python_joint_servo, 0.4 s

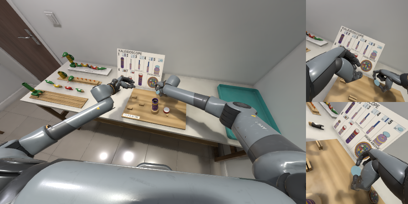R joints 56 27 -73 70 46 -38 46, 670 13 84, -7 16 -99, 93 38 -1, 17, tips 17 22 108, 26 68 109, 6 44 65, -13 41 59. L joints 7 59 -33 116 12 -27 112, 596 185 229, 35 -74 -57, -90 -43 0, 16, tips 17 -31 124, 25 -64 125, 6 -63 124, -13 -40 66. Torso joints 740. Base. Head 5 54. Camera 124 7 705, 58 5 -81, 9 -100 0
right.servo_j([0.970, 0.469, -1.278, 1.213, 0.808, -0.662, 0.809])
right.gripper.move(0.017)
right.move_thumb(0.017, 0.022, 0.108)
right.move_index(0.026, 0.068, 0.109)
right.move_middle(0.006, 0.044, 0.065)
right.move_ring(-0.013, 0.041, 0.059)
left.servo_j([0.122, 1.034, -0.581, 2.016, 0.218, -0.471, 1.954])
left.gripper.move(0.016)
left.move_thumb(0.017, -0.031, 0.124)
left.move_index(0.025, -0.064, 0.125)
left.move_middle(0.006, -0.063, 0.124)
left.move_ring(-0.013, -0.040, 0.066)
torso.move(0.740)
base.move(0.000, 0.000, 0.000)
head.move(0.091, 0.943)

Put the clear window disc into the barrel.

right.servo_j([0.935, 0.675, -1.220, 1.678, 0.755, -0.870, 0.917])
right.gripper.move(0.013)
right.move_thumb(0.018, 0.024, 0.107)
right.move_index(0.026, 0.063, 0.108)
right.move_ring(-0.013, 0.041, 0.058)
left.servo_j([0.123, 1.034, -0.581, 2.016, 0.217, -0.472, 1.955])
left.move_ring(-0.013, -0.041, 0.066)
